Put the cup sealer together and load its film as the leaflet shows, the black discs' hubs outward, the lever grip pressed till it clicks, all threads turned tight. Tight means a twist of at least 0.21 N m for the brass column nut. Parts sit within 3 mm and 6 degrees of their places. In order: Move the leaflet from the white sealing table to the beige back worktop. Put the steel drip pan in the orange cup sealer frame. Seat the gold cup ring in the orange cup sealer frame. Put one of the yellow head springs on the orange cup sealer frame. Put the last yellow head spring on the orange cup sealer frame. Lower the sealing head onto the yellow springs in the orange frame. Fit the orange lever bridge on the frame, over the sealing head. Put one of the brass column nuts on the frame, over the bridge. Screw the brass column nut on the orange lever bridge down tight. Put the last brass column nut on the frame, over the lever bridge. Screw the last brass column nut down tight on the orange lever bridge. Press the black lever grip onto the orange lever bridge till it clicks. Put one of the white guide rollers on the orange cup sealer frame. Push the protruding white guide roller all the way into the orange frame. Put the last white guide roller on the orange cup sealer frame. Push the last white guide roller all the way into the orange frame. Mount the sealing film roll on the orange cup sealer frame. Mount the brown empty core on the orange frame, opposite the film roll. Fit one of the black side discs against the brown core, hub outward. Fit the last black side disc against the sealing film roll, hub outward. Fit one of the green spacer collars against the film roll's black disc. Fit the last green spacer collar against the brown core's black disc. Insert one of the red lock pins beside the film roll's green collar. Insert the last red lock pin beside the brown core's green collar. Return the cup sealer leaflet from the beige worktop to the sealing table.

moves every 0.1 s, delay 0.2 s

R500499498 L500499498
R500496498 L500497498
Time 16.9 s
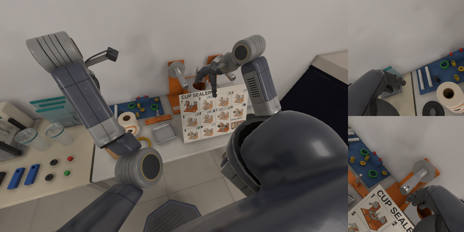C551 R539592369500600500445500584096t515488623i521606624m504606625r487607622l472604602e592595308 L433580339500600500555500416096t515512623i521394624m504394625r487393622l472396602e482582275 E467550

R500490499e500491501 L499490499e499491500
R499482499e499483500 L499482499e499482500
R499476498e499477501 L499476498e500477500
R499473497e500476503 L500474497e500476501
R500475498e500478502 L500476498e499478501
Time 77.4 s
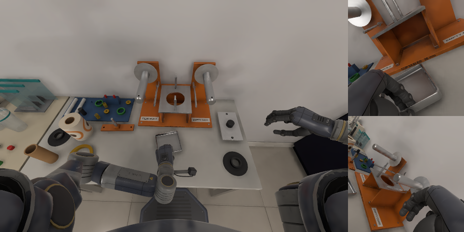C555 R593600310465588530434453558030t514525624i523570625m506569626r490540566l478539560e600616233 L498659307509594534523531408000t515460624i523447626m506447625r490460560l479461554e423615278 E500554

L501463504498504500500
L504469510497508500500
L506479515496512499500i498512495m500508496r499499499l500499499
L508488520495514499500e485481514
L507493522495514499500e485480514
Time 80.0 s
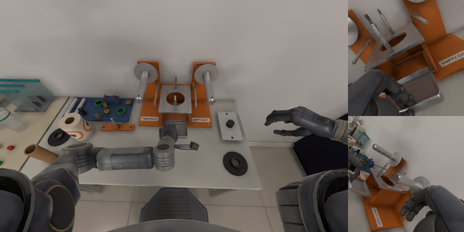C555 R594600310465588531433453558030t514525624i523570625m506569626r490540566l478539560e600616233 L504645323514596523511521403000t515460624i525447626m506446625r490458556l478458551e421610284 E500554

L498503512502500501500
L498503510502501501500
hold
L499499501t503483493i496511495m499509495r500499500
hold
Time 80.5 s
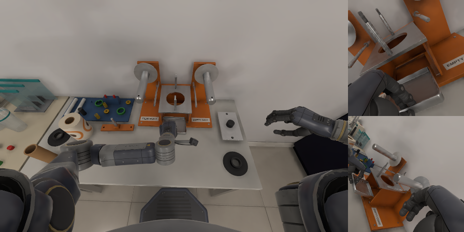C555 R594600310465588530434453558030t514525624i523570625m506569626r490540566l478539560e600616233 L503647329512596525510524403000t515460624i525447626m506446625r490458556l478458551e421609286 E500554

hold
L500503503501500502500
L500506508502500504500
L500507510502500505500
L501507511502501504500
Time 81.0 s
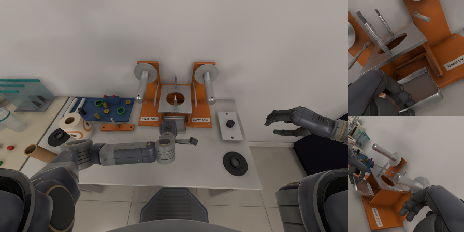C555 R594600310465588531433453558030t514525624i523570625m506569626r490540566l478539560e600616233 L503648331510596526509525404000t515460624i523447626m506446625r490457556l478458551e422608287 E500554

L503505511503501502500
L505503512503500500500
L503504512503499497500e503499503
L500506513503499495500
L498507515503499494500
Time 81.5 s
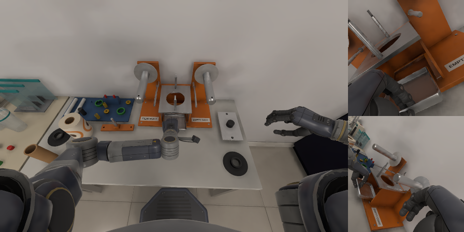C555 R594600310465588530433453558030t514525624i523570625m506569626r490540566l478539560e600616233 L505651338506595530508529405000t515460624i523447626m506446625r490457556l478458551e425608289 E500554

L497508516504499494500
L497508517506500496500
L497507519506500498500
L499505519505500499500e503497504
L500504518505500500500e505496506
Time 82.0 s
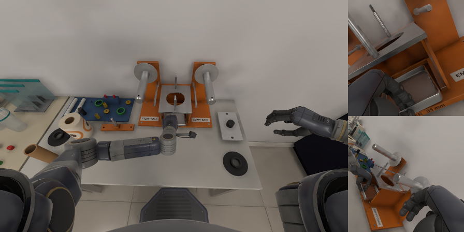C555 R594600310465588531433453558030t514525624i523570625m506569626r490540566l478539560e600616233 L504656348513592537512536407000t515460624i523447626m506447625r490457556l478458551e424609288 E500554

L500504518
L500504516502500500500
L499504510
Lm500506498
hold
